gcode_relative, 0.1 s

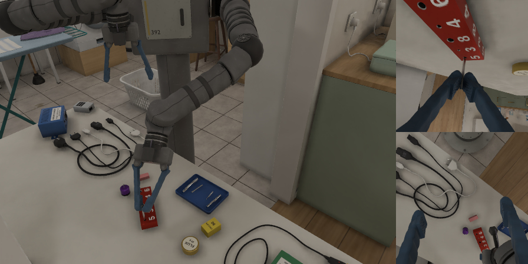R 400 -115 277, 0 0 -100, -4 100 0, 124. L 757 -51 69, 74 -20 -64, 26 97 0, 3. Camera 1286 101 677, -82 0 -58, 2 100 -3

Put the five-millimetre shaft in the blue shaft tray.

T2 G91 G1 X-0.2 Y-0.1 Z3.9 A0.0 B0.0 C0.0 S0.0
